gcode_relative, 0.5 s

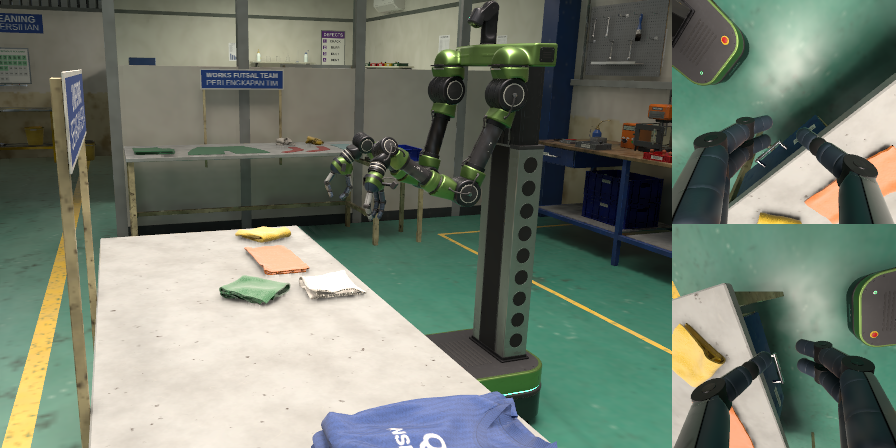R 583 -174 947, 17 0 -99, -98 14 -17, 26, tips 0 -22 146, 12 21 147, -12 21 146. L 581 215 947, 0 0 -100, 77 64 0, 26, tips 0 22 145, 12 -21 147, -12 -21 146. Base. Camera 1425 2235 1441, -32 -92 -23, -95 33 1

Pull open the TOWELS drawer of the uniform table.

T1 G91 G1 X-0.6 Y0.1 Z-45.9 A0.0 B0.0 C0.0 S26.1
T2 G91 G1 X-0.9 Y0.2 Z-45.9 A0.0 B0.0 C0.0 S26.7
